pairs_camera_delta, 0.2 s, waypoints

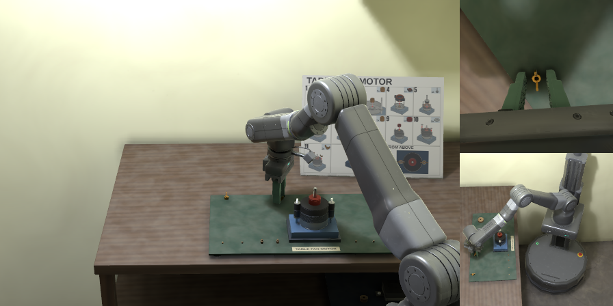R 137 119 2131, 0 88 47, -38 43 -82, 26. Camera 1965, 0 -89 -46

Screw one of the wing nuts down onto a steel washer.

position x=+0 y=+0 z=+0 rotation rx=+0.1 ry=+0.0 rz=+0.0 grip=-26
